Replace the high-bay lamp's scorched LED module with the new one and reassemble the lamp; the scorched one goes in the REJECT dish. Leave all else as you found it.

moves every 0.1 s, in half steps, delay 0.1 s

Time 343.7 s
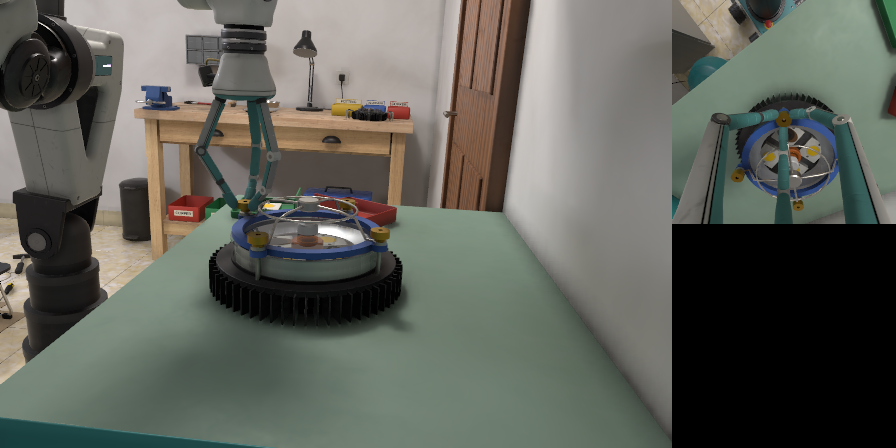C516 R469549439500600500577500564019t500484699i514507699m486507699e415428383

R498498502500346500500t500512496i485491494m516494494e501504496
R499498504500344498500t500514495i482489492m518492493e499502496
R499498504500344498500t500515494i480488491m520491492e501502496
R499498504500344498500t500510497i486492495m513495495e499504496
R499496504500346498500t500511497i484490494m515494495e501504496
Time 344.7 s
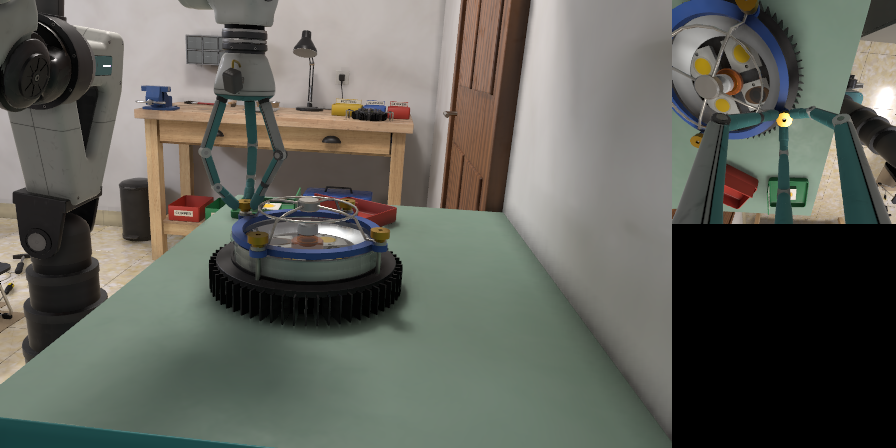C516 R469549439500600500402500522018t500485698i514507699m486507699e415428383

R498496502500346500500t500509498i487491495m513495496e499504494
R498498502500346500500t500509497i486491494e501504494
R498498502500352498500e499504494
R498498502500394498500e499504494
R498498502500442500500
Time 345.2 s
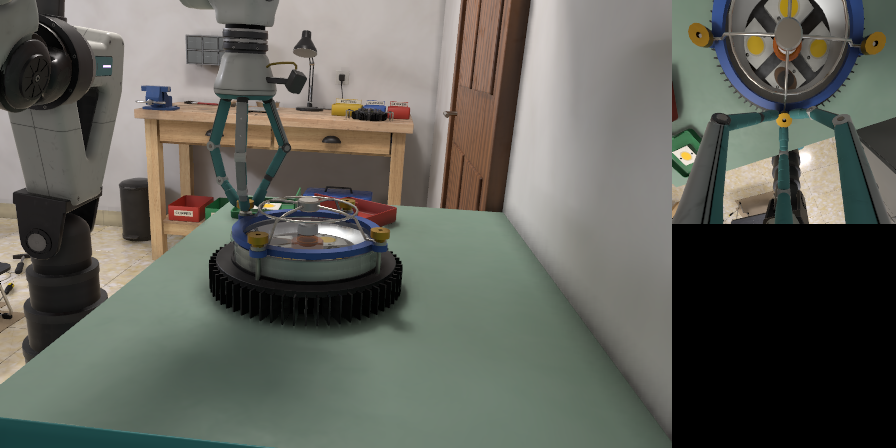C516 R469549439500600500427500431019t500485698i514508699m486508699e415428383

hold
R498498502500494500500
hold
hold
Rt500505499i493495498m507497498
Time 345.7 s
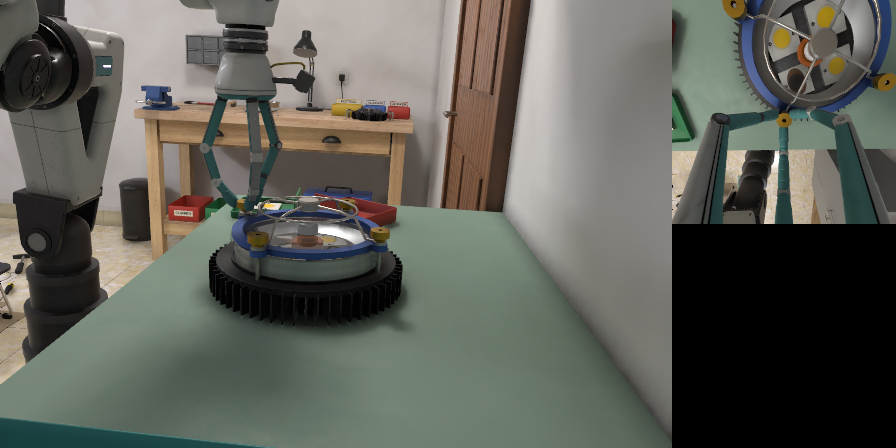C516 R469549439500600500439500420020t500484699i514508699m485508700e416428383

Rt500501500i499500500m500500501
Rt500499500i501500500m499500500
Rt500498500i501501500m499501500
Ri501501499m499501499
hold
Ri501500500
Ri502501500m499501500
R498494502500510500500t500498500
R496488503500530500500i502501500m499501500e496512480
R496484503500562500500t500498501i501500501e503530461
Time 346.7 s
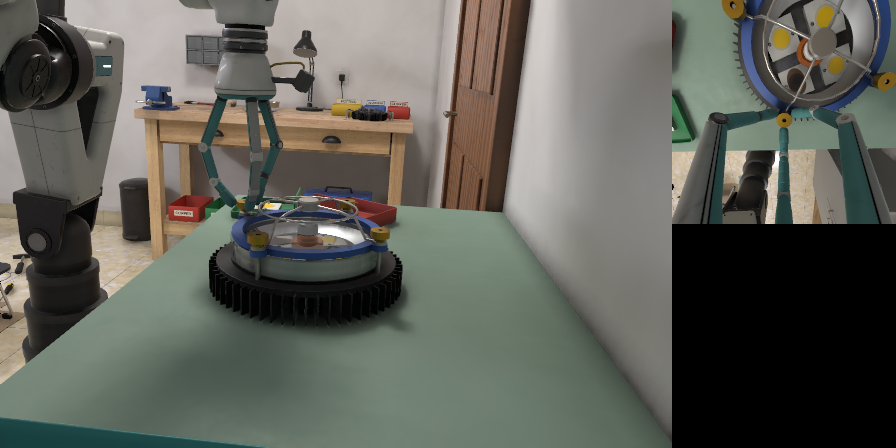C516 R469549439500600500435500424027t500480699i518510699m482510699e415428383

R496482503500600500500e513554435
R498486500500630500500e523572423
R500488500500646500500e524572431
R500492502500652500500e519556450
R500496502500652500500e511532474
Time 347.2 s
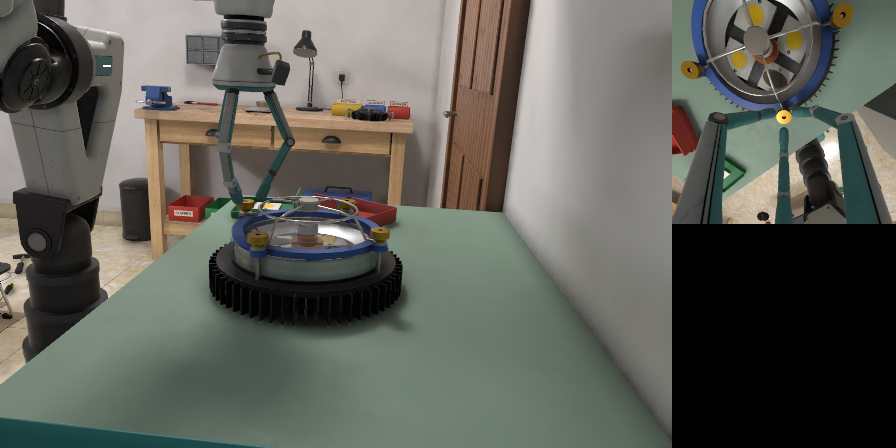C516 R469546439500600500401500511029t500479700i518510700m482510699e419440370

R498498502500652500500e504516487
R497498505500652500500e501508494
R496498503500654500500e499506494
R498498502500654502500e499504496
R498498502500654502500e499504494
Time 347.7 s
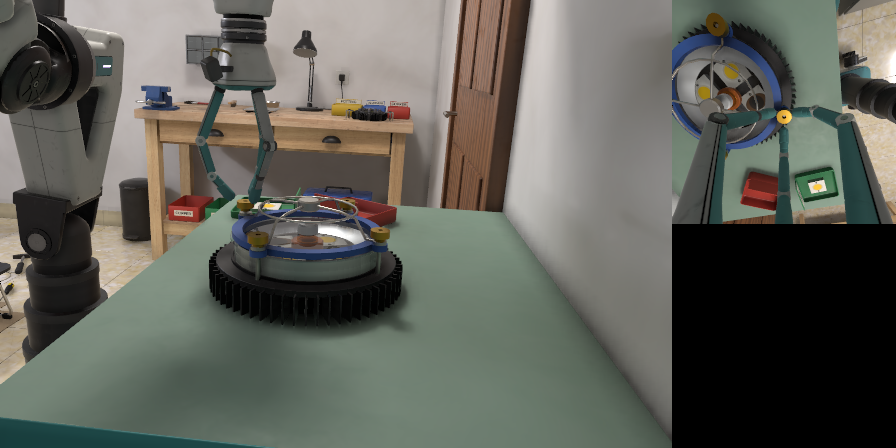C516 R469546439500600500454500589029t500479700i518510700m482510699e419441370

R498498502500652500500e499506494
R498498502500652500500e499506494
R498498502500652500500e499506494
R498498502500652500500e499504494
R498498502500652500500e499506492
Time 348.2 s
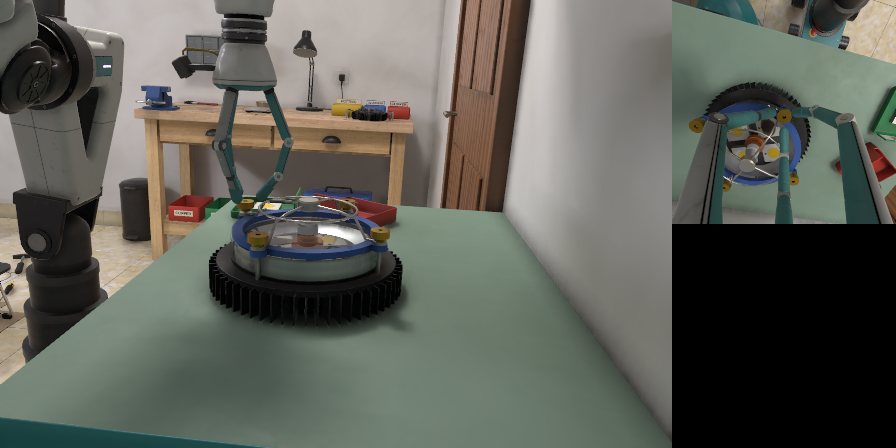C516 R469546439500600500567500575029t500479700i518510700m482510699e420441370

R498498502500652500500e499506492
R498498502502654500500e497506492
R498498502502654500500e497506492
R498498502502654500500e497506492
R498498502500652500500e499506494
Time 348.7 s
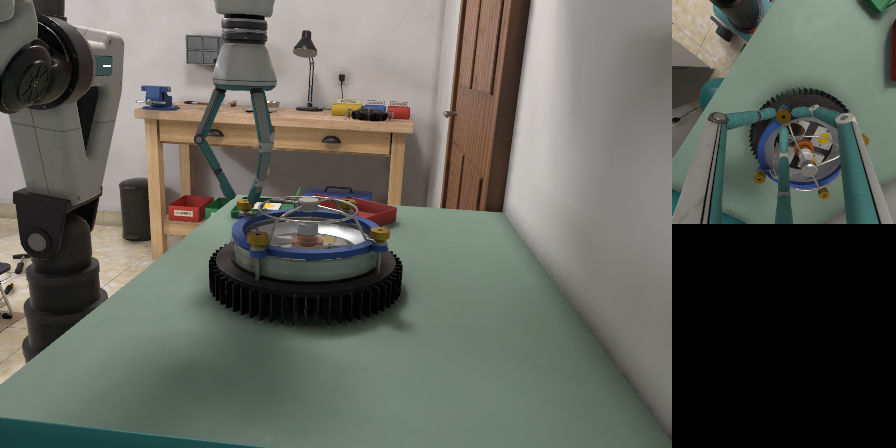C516 R469546439500600500597500474029t500479700i518510700m482510699e419441370

R498498502500652500500e499506494
R496500503500652500500e492486512
R496504503500652500500e480456538
R497510505500652500500e471428566
R499514504500652500500e473426576
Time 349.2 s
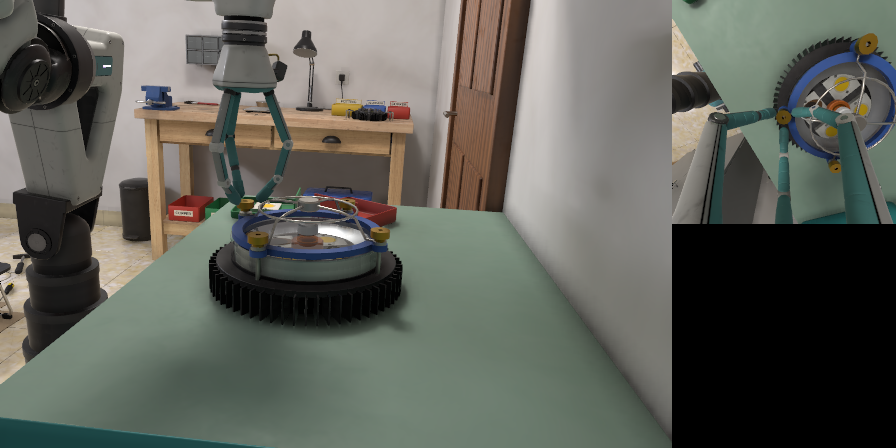C516 R469547439500600500533500405029t500479700i518510700m482510699e417435375

R501512504500628500500t500505500i495498500m504498500e484450556
R500508502500580500500e491476528
R500502500500536500500t500505500i495498500m504498500e497494507
Rt500502499i497499499m502499499
Rt500507497i490495496m509494496
